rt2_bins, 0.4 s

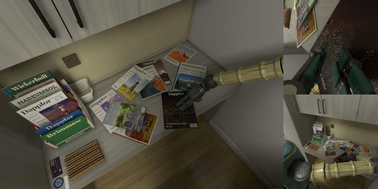R 679 -322 44, 2 80 -61, 0 -61 -80, 21. Base. Camera 340 66 909, 52 -20 -83, -46 -89 -7

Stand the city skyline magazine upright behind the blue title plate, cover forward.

0 70 104 134 169 120 70 127 128 128 128
